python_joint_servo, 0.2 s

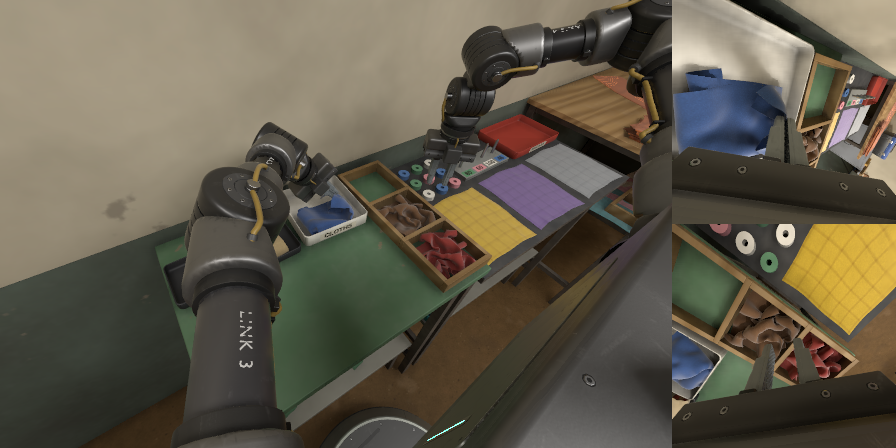R joints 124 52 -131 113 -70 13 11, 467 -401 147, 0 0 -100, -71 -71 0, 26. L joints 88 -19 -119 32 -30 39 -18, 636 -201 80, -1 -64 -77, -11 -77 63, 3. Torso joints 753. Base. Camera 161 175 615, 52 -43 -74, -60 -80 5
right.servo_j([2.157, 0.915, -2.282, 1.976, -1.224, 0.226, 0.189])
right.gripper.move(0.026)
left.servo_j([1.527, -0.329, -2.077, 0.563, -0.520, 0.684, -0.322])
left.gripper.move(0.003)
torso.move(0.753)
base.move(0.000, 0.000, 0.000)

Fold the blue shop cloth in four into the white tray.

left.servo_j([1.541, -0.309, -2.088, 0.606, -0.550, 0.665, -0.327])
left.gripper.move(0.005)
